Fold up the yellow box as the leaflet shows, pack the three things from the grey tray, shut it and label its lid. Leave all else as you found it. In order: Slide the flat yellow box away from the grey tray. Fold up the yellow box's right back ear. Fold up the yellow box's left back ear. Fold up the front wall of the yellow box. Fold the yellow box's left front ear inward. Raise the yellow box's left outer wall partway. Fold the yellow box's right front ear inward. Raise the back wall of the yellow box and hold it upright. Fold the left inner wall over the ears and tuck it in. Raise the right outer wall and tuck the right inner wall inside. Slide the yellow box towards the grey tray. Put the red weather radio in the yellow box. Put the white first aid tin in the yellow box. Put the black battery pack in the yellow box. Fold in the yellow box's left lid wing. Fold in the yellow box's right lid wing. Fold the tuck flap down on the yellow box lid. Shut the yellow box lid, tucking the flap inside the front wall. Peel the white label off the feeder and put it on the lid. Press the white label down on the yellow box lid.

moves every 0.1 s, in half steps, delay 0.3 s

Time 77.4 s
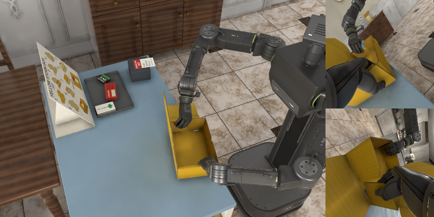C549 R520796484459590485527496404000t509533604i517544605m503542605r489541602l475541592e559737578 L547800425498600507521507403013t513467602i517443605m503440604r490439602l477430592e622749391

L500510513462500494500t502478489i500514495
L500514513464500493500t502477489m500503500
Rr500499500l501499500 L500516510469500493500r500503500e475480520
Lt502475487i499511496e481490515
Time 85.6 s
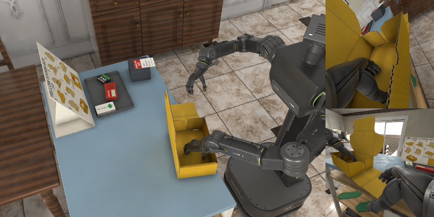C549 R544792537512576436410481461066t513500604i518578606m503578605r489579602l477578591e619777615 L535805451504600497578495437059t512497604i517425605m504426605r490424602l477423591e612740399

R500584500 Lm500496501
hold
Li501498500
Lm499496502
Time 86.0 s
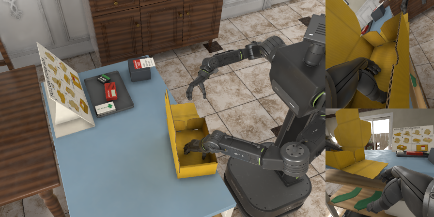C549 R545810541507570428404485476066t513500604i518578606m503578605r489579602l477578591e631786610 L535805450504600497578495437059t512497604i518425605m504425605r490424602l477423591e612740399

hold
Lm499495502
Li501498500
hold
R500498497
Li500498500m499494502
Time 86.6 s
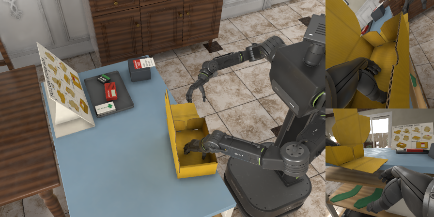C549 R545813541507570429404485476066t513500604i518578606m503578605r489579602l477578591e632788608 L535805451503600497578495437059t512497604i518424605m503426605r490424602l477423591e612740399

hold
Lm499493502
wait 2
R501500472
R500496447502498499500 Lm500492502
R499460443504494499500 Li499500500
R496422455508492501500
R497408470511486507500 Li500501500
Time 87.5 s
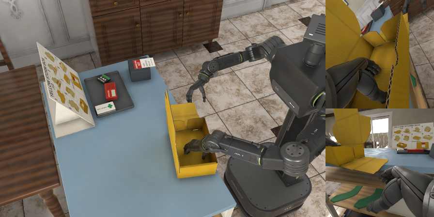C549 R545813539507570429404485476066t513500604i518578606m503578605r489579602l477578591e632788608 L535804451503600497578495437060t512497604i518423605m503426605r490424602l477423591e612740399

R495418474513480513500 Lm500492501
R493432475515476516500 Li500501500
R492436473515474519500i500501499
R491440469516472521500i500502499 Li500501500m500491502
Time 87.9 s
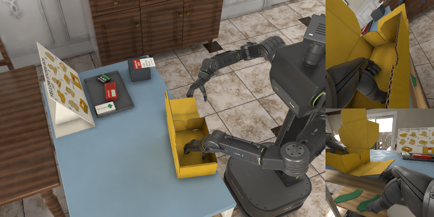C549 R545802532509573433406484470066t513500604i517578606m503578605r489579602l477578591e625786609 L535804451503600497578495437060t512497604i518423605m503425605r490424602l477423591e612740399

R493442462516472523500
R493444458517472525500
R493446455517472525500i501501500 Li500501500
R493452452518472527500
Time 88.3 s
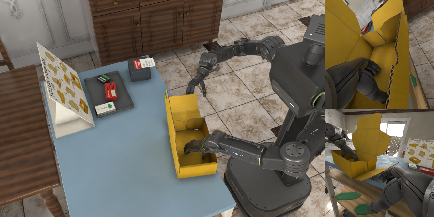C549 R544791527511580441414478454066t513500604i517578605m503578605r489579602l477578591e615781611 L535805451503600497578495437060t512497604i518424605m503425605r490424602l477423591e612740399

R492458448516472528500
R493462445513472530500
R495466441512472531500 Lm499490501
R497472434509470531500i500501501
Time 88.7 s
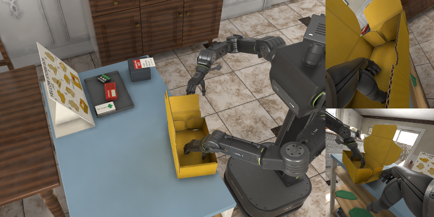C549 R542783520507587451427471438066t513500604i518579605m503578605r489579602l477578590e602775611 L535804451503600497578495437060t512497604i518424605m504425605r490424602l477423591e612740399

R498480428506470531500
R498486423502468529500
R498492423500468530500
R495504428498466527500
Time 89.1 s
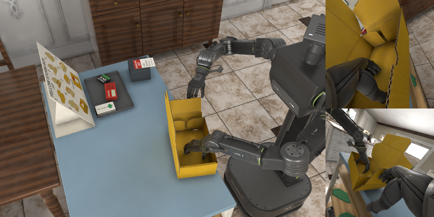C549 R541778510498591458445464425066t513500604i518579606m503578605r489579602l477578590e592774606 L535805451503600497578495437060t512497604i518424605m503425605r490424602l477423591e612740399

R491514436496466521500i501500499
R487524444495466516500 Lm499490501
R487528447495466514500
R487538454497468510500
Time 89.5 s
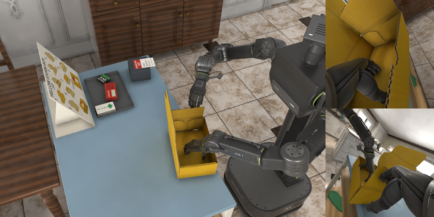C549 R541777497491590458467457416066t513500604i517579606m503578605r489579602l477578590e584778595 L535805450503600497578495437060t512497604i518424605m503425605r490424602l477423591e612740399

R488544461501468504500i500503500 Lm500489502
R488550469504470502500
R489550473508472501500
R491542482520478500500
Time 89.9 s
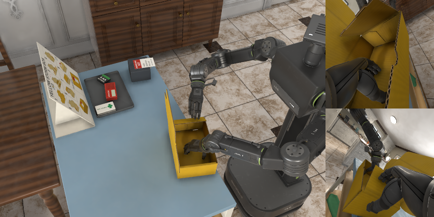C549 R539782489493588454487453412065t513500604i518577605m503578605r489579602l477578590e580782587 L536805450503600497578495437060t512497604i518424605m503425605r490424602l477423591e612740399

R492532493533484500500i499499500m500501500
R492524503544488501500
R495520506547490502500e453446481
R495516509545492503500i500499500e453438488
